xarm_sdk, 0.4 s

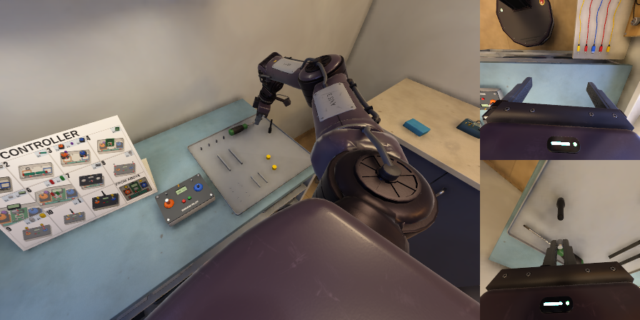R 535 -613 65, 20 11 -97, -59 80 -3, 12. L 338 277 232, 0 0 -100, 24 97 0, 110. Base. Head -46 52. Camera 109 -56 650, 43 -44 -79, -72 -70 0
right.set_servo_cartesian([534.5, -613.0, 64.7, -178.2, 13.0, -143.2])
right.set_gripper_position(90)
left.set_servo_cartesian([337.8, 277.3, 232.4, 179.9, -0.3, 166.0])
left.set_gripper_position(850)
base.move(0.0, 0.0, 0.0)
head.move(-45.8, 51.6)

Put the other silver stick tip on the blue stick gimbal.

right.set_servo_cartesian([518.4, -528.1, 94.3, -173.5, 4.6, -103.4])
right.set_gripper_position(0)
left.set_servo_cartesian([337.1, 277.7, 232.5, 179.9, -0.2, 166.0])
base.move(-0.1, 0.0, 0.0)
